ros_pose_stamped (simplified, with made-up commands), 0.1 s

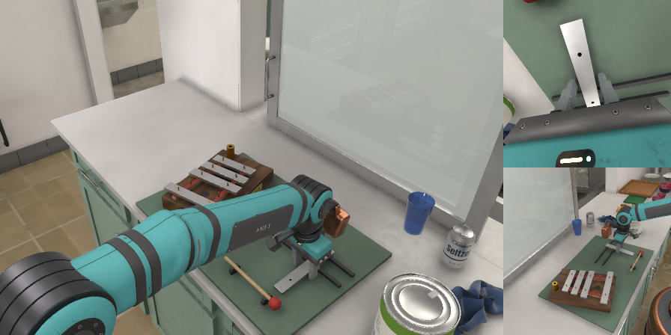R 543 24 35, 9 0 -100, 9 100 1, 40. Camera -77 -397 865, 58 56 -59, 70 -71 1
pose: {position: {x: 0.5431, y: 0.0237, z: 0.0346}, orientation: {x: 0.043, y: 0.998, z: 0.002, w: 0.046}}
gripper: {position: 0.0403}

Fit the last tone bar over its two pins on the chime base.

pose: {position: {x: 0.5430, y: 0.0243, z: 0.0345}, orientation: {x: 0.043, y: 0.998, z: 0.002, w: 0.046}}
gripper: {position: 0.0115}
